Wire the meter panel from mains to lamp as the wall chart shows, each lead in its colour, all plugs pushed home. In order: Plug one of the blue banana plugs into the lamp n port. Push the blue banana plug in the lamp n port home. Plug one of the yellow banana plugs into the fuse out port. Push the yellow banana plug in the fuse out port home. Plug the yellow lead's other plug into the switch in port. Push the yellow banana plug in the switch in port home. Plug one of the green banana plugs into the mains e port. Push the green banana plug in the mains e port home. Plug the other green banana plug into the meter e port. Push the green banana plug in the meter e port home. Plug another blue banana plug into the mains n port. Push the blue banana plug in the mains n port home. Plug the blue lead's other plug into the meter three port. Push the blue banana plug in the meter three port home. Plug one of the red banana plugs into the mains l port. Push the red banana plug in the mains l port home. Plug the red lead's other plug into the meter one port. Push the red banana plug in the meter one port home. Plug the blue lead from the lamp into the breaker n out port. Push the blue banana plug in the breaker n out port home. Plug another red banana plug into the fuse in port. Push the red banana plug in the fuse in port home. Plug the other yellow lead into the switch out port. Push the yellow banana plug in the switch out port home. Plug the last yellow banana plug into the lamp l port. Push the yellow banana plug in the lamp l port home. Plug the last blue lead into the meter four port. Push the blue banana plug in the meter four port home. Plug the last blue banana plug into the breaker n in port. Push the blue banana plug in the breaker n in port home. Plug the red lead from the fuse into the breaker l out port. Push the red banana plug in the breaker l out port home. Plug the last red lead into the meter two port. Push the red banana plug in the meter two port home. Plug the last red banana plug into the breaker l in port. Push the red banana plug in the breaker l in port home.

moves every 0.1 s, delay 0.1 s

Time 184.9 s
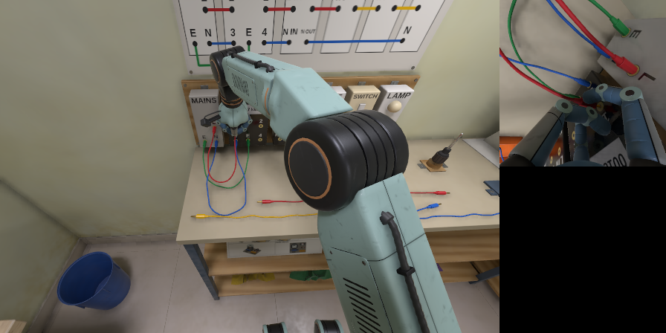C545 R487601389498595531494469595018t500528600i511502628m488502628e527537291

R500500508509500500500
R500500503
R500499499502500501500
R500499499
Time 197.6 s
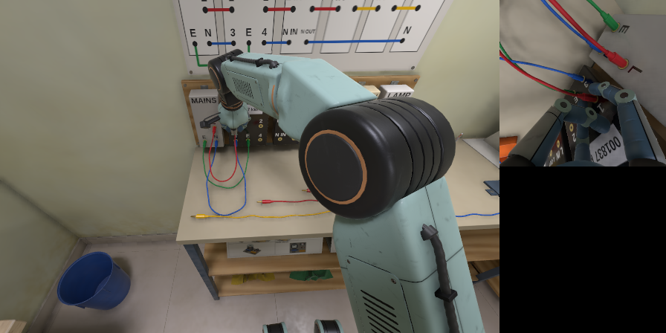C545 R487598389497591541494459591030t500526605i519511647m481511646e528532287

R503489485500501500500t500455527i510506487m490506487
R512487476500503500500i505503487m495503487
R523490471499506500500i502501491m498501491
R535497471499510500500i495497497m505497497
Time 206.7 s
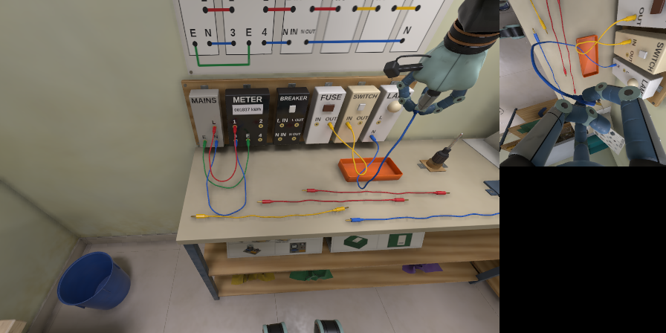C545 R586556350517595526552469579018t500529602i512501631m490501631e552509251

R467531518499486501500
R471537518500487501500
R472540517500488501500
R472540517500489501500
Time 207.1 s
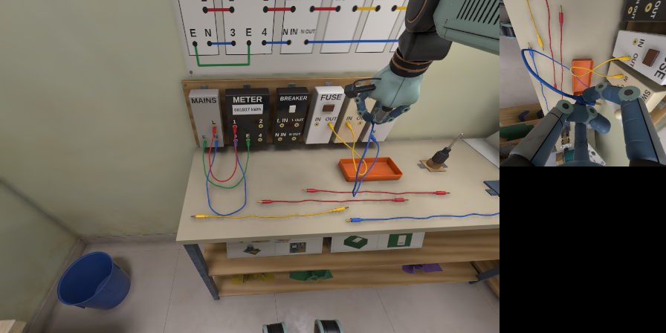C545 R574569357512596527538471588018t500529602i512501631m490501631e552510254

R472540518500489501500
R473540517500488501500
R473540517500488501500
R472539517500488501500
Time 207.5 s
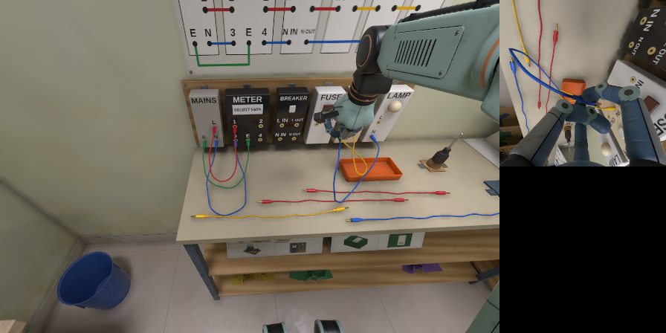C545 R560589365506596528520472594018t500529602i512501631m490501631e552513263

R472539518500488500500
R472539518500489500500
R472539518499489501500
R474537519499489501500
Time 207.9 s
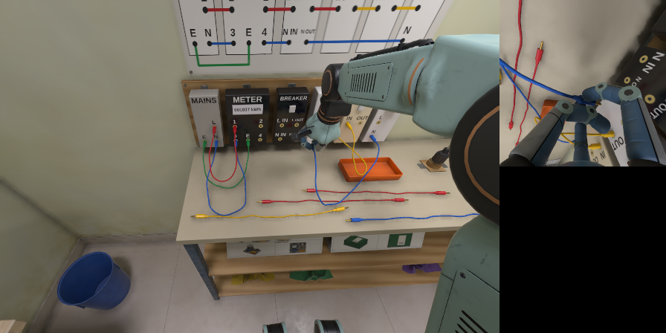C545 R547607374501596527503473596018t500528602i512501631m490501631e550519274

R481528524500491500500
R487517529501495500500
R493508525501498501500
R498502516
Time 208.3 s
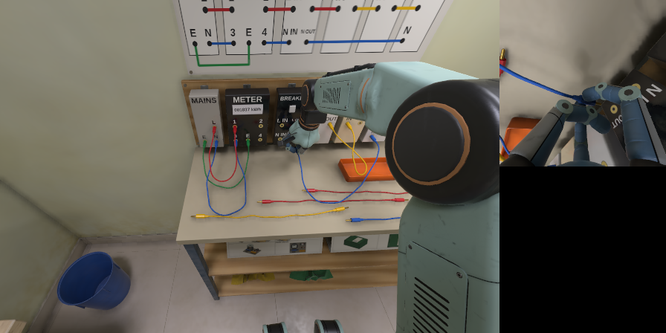C545 R541616384498596526494474596018t500529602i512501631m490501631e548527286

R500499508
hold
hold
hold
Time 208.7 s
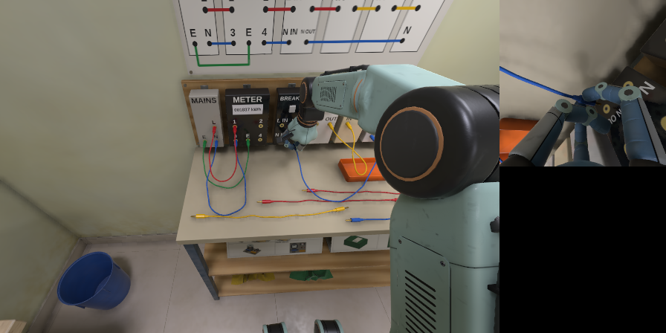C545 R540615387498596527495473596018t500529602i512501631m490501631e548528287

hold
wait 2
R502499502500499500500
R505498505500498500500
R504499505
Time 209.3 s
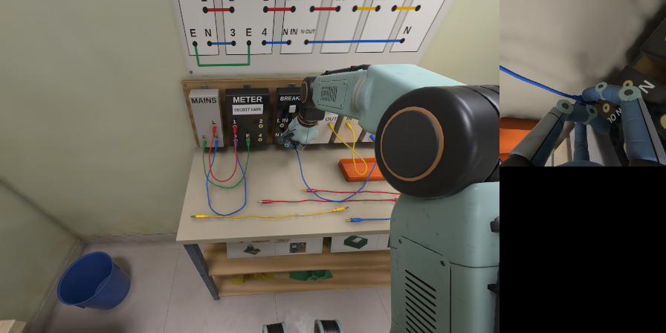C545 R541615388497596527493473596018t500529602i512501631m490501631e548529288

R501500505
R499500504
R500500504
R500499504
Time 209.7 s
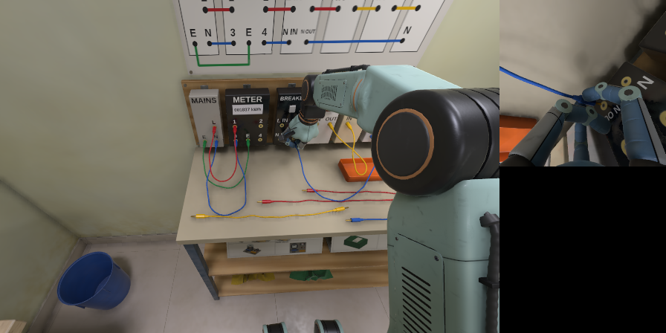C545 R542615390497596527493473596018t500528602i512501631m490501631e548530289

R500500503
R500500503
R500500504501500500500
R499500506505500500500
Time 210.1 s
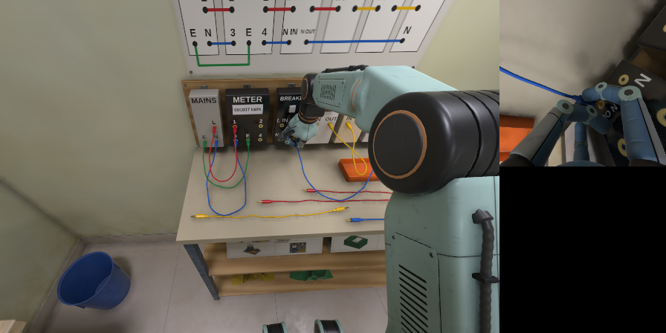C545 R542615391497596527493473596018t500529602i512501631m490501631e548531290

R499500507509501500500
R500499508510501501500
R500500508509500501500
R500500504
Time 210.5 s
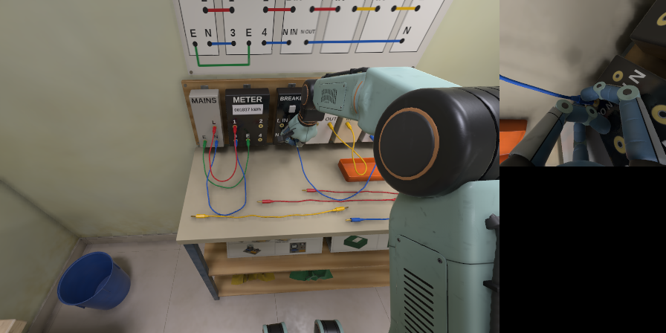C545 R541615394497592540494460592018t500528602i512498630m490499631e548529288

R500499499t500499500
R500500499t500500501
hold
Rt500500498
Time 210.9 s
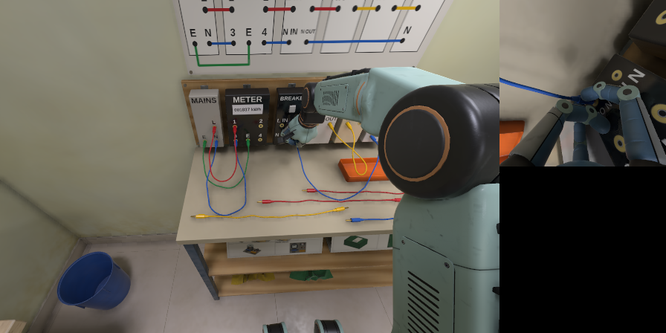C545 R541615394497591541494459591017t500528601i512499631m489500631e548528287

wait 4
Rt500500501i512507505m488507505
Rt500500502i512513509m488512509
Ri511515508m488514508
Ri501506505m497506505
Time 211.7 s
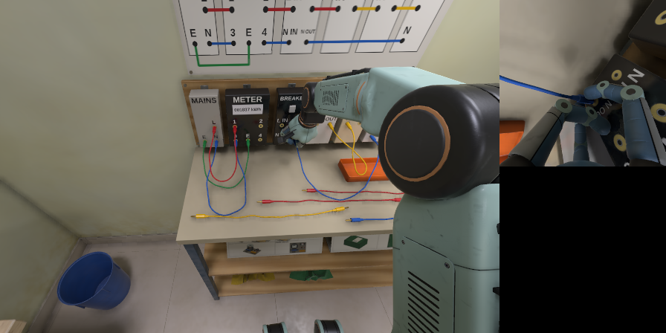C545 R541615394497591541494459591031t500528602i520508637m481508637e548528287

Ri492498502m504499503
Rt500500498i492497502m506496502
Ri492496502m503497503
Ri496498502m501499503
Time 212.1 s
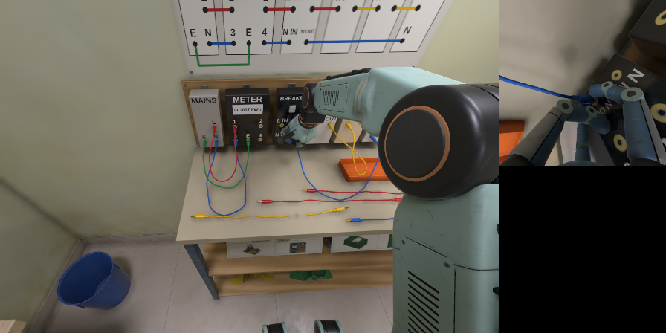C545 R541615394497591541494459591027t500528601i515508641m483510642e548528287

Ri501500504m500500504
Ri504502504
Rt500500501i506503504
Rt500500502i502502502
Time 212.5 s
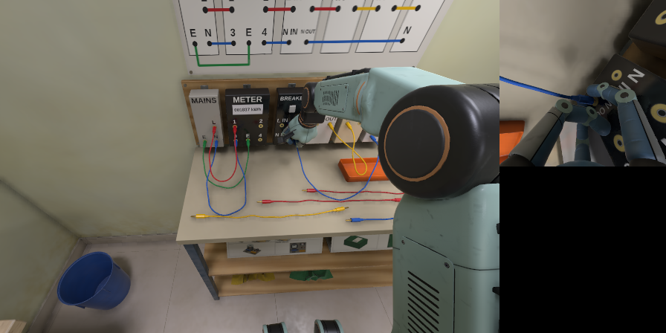C545 R541615394497591541494459591027t500528600i515508645m482509646e548528287

R500500499
R500499496i498500500
R500497492i499500500
R500496488500501500500
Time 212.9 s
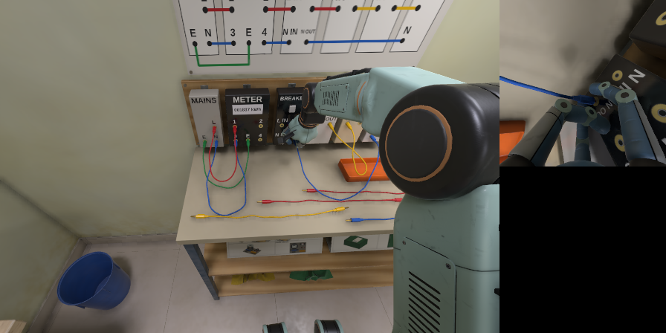C545 R541615393497591541494459591029t500528602i517510647m483509646e548527286

R500496487
R500497489
R500498492
hold
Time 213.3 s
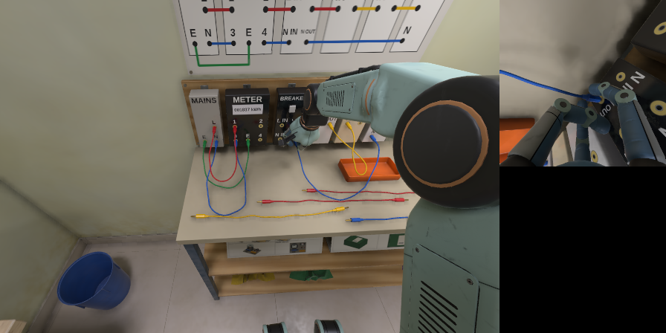C545 R541613388497591541494459591028t500528602i517510647m483509646e549523281

Rm501500501
hold
hold
Ri492495500m508496500
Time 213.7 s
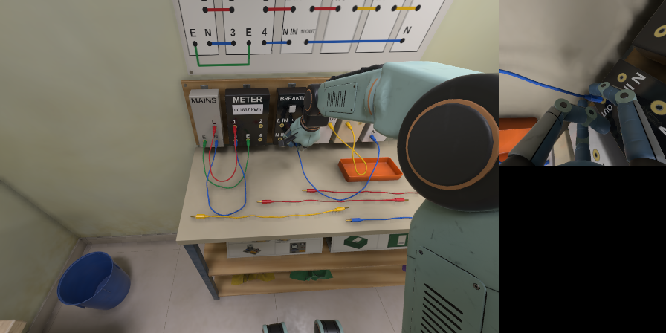C545 R541613387497591541494459591028t500528602i517510647m483509647e549523281

Ri484491491m516491491
Ri484491491m516491491
Ri484491489m516491489
Ri484493489m516493489
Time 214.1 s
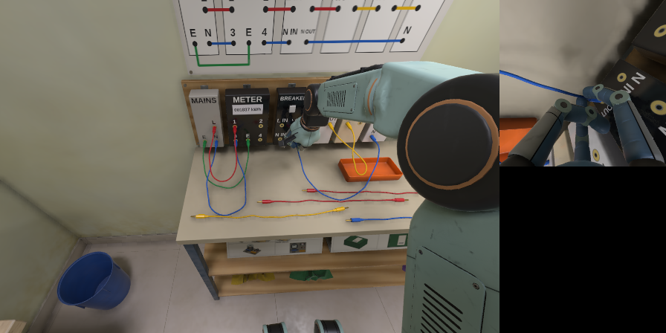C545 R541613387497591541494459591015t500528602i509503643m491502643e549523281

Rm517495489
Rt500500498i484496490m517497490
hold
hold
R500500503
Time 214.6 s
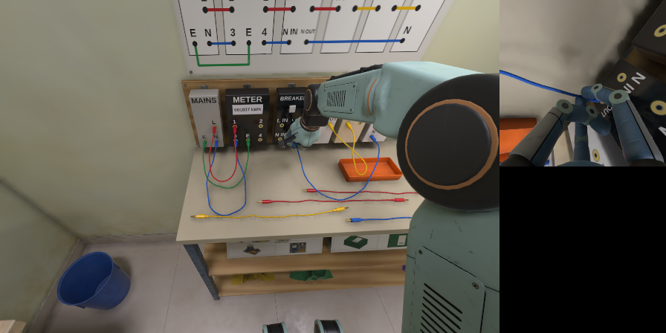C545 R541613387497591541494459591014t500528600i508501642m492501643e549523281

R500500507
R499500513
R499500516
R499500516
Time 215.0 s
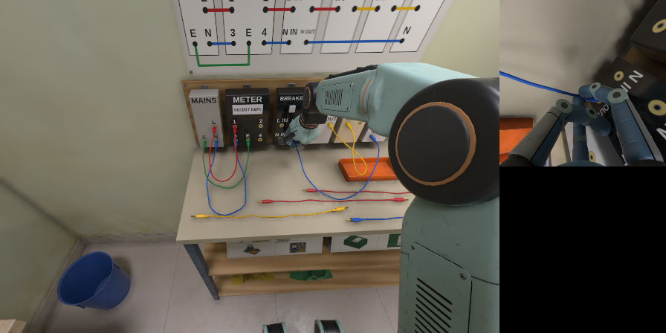C545 R541613391497591540494460591015t500528600i509496640m492495641e548525284

R499500516
R499500512
R499499508
Rt500500499
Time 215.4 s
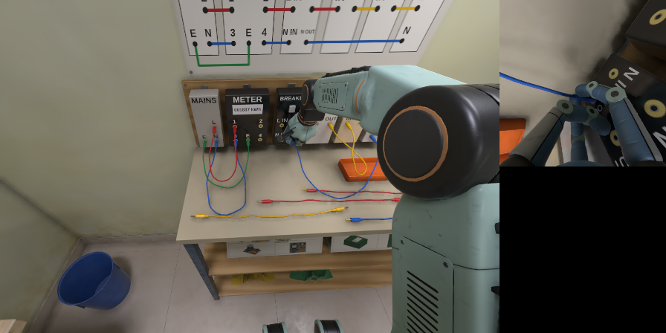C545 R541613394497592540494460591019t500528600i508491639m492491639e548528287

Ri484507495
R499499505m516508494
R500499500t500500501i485507495
R500499495t500500502
R500499496
hold
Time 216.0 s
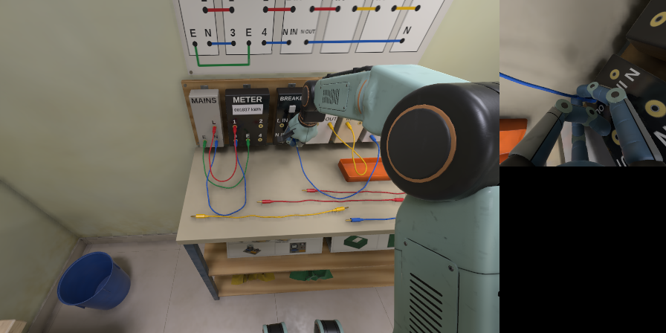C545 R541613392497591541494459591015t500528601i508496641m492496641e548526285

hold
Rt500500501i505504502m496504501
Rt500500499i508504500m492504500
Rt500500498i508505499m492505499
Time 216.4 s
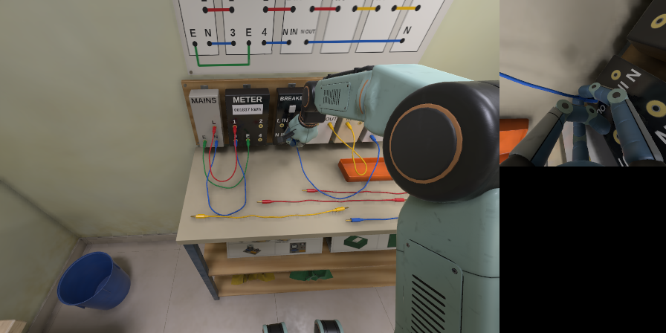C545 R541613392497591541494459591016t500528602i510498641m490497641e548526285

Ri508505499m493505499
Ri509506503m491507503
Rt500500501i503506505m496506505
Ri498505504m502505504
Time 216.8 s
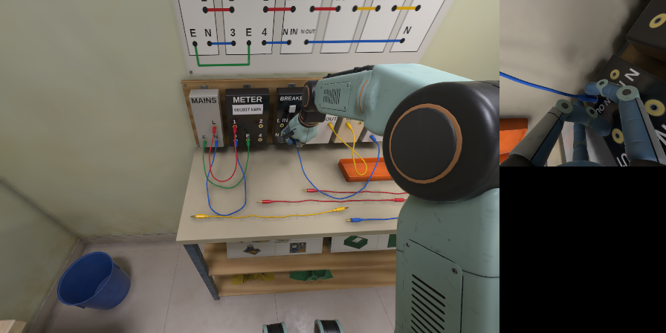C545 R541613392497591541494459591028t500528600i519503641m482503641e548526285

Rt500500502i496503503m504503503
Rt500500502i497502502m503502502
hold
hold
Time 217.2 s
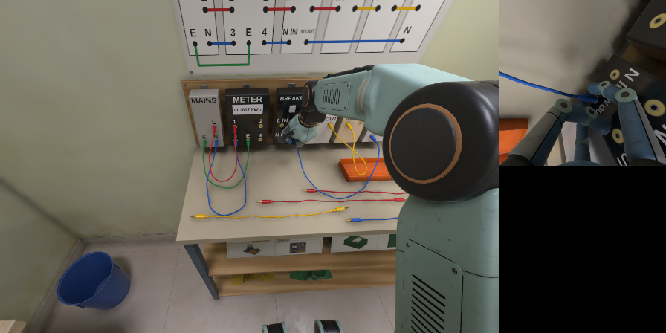C545 R541613392497591541494459591029t500528602i517509646m483509646e548527285

R500494493t500490511i511507500m489507500
R500488485500499500500t500467526i506504497m495504497
R498486477500495500500t500455527i510506487m490506487
R496489473499490500500i505503487m495503487
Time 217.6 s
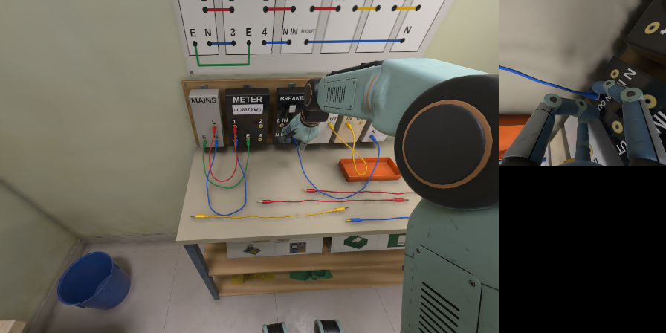C545 R541610388497591541493459591024t500507622i523513645m477513644e548524282

R494494476499486500500i502502491m498501491
R491500480499484500500t500489502i495497497m505497497
R490504482499483500500i494497499
R490504483499482500500t500496500i495497499
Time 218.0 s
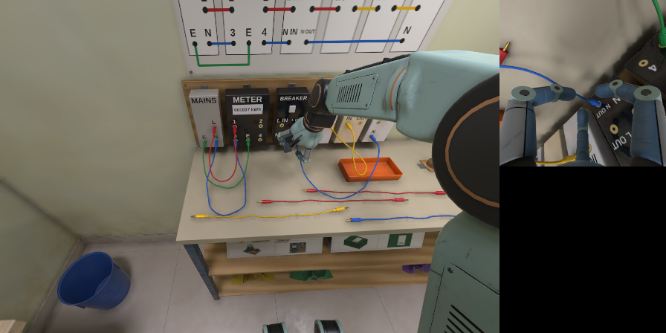C545 R537608378488591539474460588034t500478633i523514633m477513633e549518273

R490504483499482500500t500501500i495497500m505497500
R490504483499482500500t500504499i498499499m502499499
R490505483499482500500t500511495i490494493m510494493
R490505484499482500500t500516491i482490486m518490486
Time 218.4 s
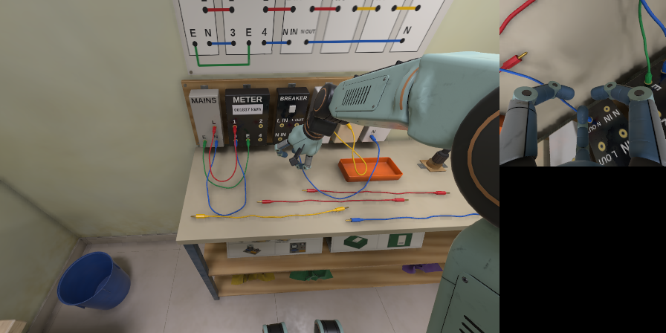C545 R533610370479592533450461577026t500479632i518511632m482510632e550517270

R490504483499482499500t500517489i480488483m520489483
R490504483499483499500t500494505i505503506m495503506
R490504483499483500500t500490507i510506509m490506509
R490504484499482500500
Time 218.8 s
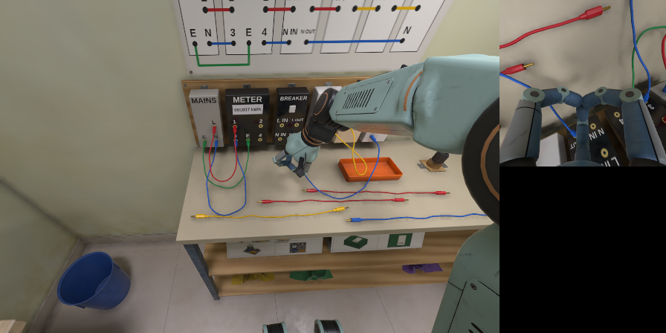C545 R527612361471593524429462559012t500485630i512507630m488507629e550516268

R490504484499482500500i505503503m495503503
R490505483499482499500t500499501
R490505483499483499500
R490504484499483500500
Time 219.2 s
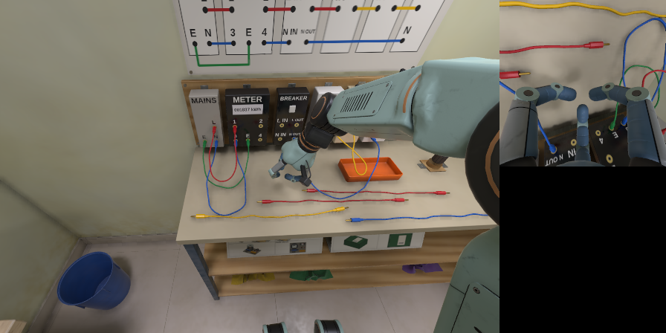C545 R523614354467593516416464541022t500481632i516509632m484509632e549515267

R490504484499483500500
R490504484500482499500
R490504483500482499500
R490504484499483499500
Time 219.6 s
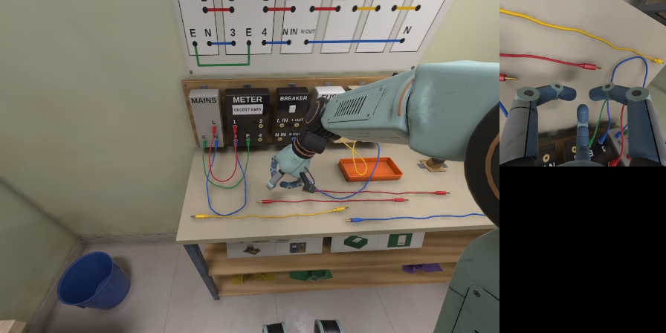C545 R518616346465594506407465514022t500481633i516509632m484509632e549515267

R492503488499487500500
R495502492500491500500
R498501495500495500500
hold
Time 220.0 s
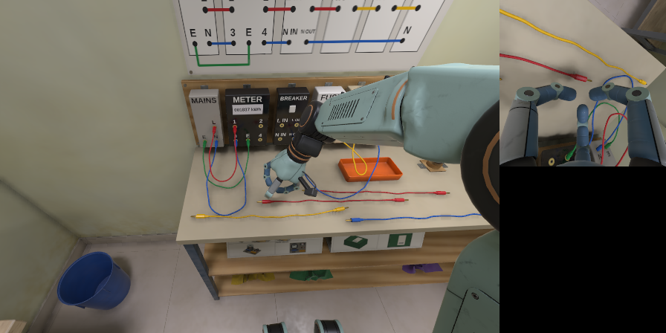C545 R516617342465594500406465500022t500481633i516509632m484509632e548515267

hold
hold
Rt500509506
Rt500513502
Rt500519492
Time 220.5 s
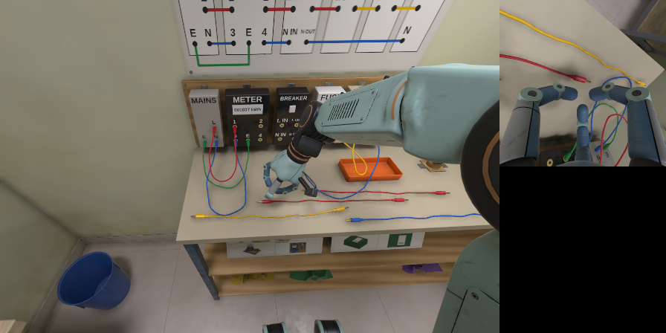C545 R516617341465594500406465500019t500485636i516509632m484509632e548515267

Rt500521487
Rt500520485
Rt500518483
Rt500516482
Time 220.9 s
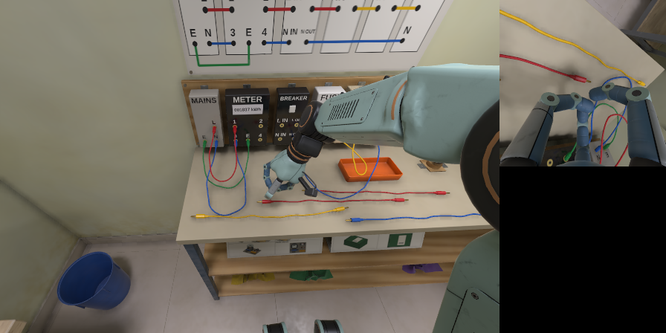C545 R516617341465594500406465500017t500511621i516509632m484509632e548515267

Rt500514482
Rt500509489
hold
hold
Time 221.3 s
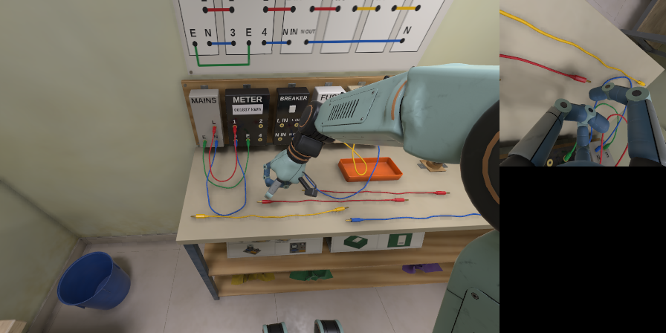C545 R516617341465594500406465500028t500528602i516509632m484509632e548515267

R500508500
R500517499500499500500
R500523499500498500500t500500501
R500526499500497500500
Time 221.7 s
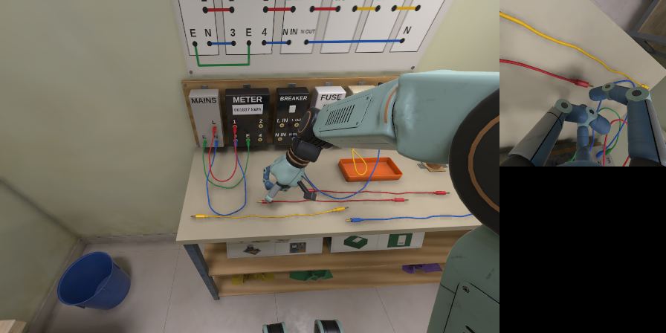C545 R516622341465594499406465499028t500528601i516509632m484509632e548516269

R500522499
R500516499
R500510500t500500498
R500506500
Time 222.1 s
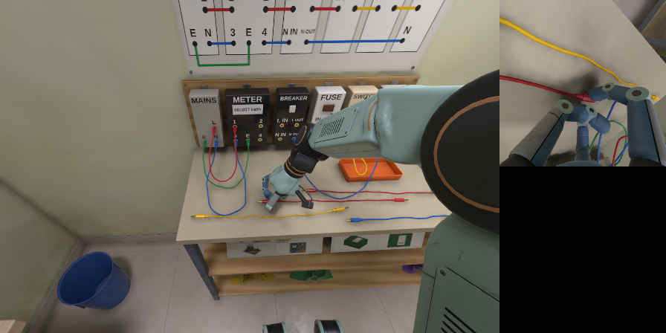C545 R516631341465594498406465497028t500528602i516509632m484509632e547519274

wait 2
R500500500
Rt500500501
Rt500500502i493496502m508496502
Ri492495501m508496501
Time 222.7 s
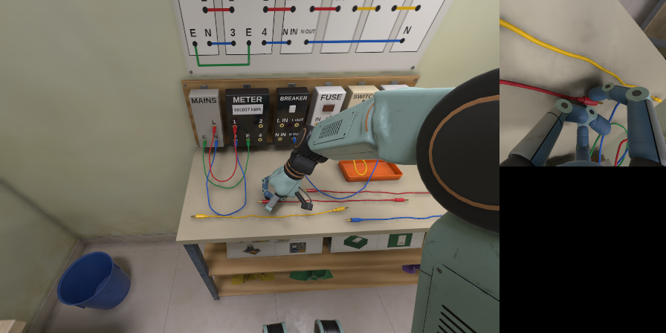C545 R516632341465594498406465497026t500528601i515509633m485509633e547519274

Ri487493490m513493490
Ri487493489m513492489
Rt500500498i487494490m513494489
Rm515497489
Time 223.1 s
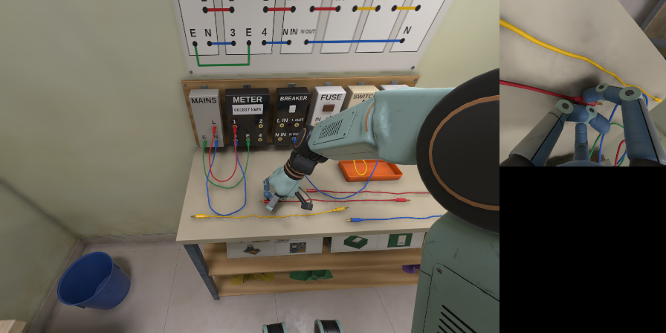C545 R516632341465594498406465497018t500528602i512502631m489502631e547519274

Rm516500489
Ri487499493
hold
Rt500500501m514498489
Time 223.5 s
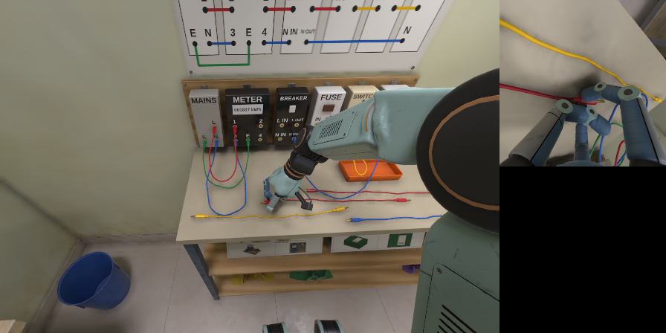C545 R516632341465594498406465497018t500528600i512500631m490504630e547519274

hold
hold
hold
hold
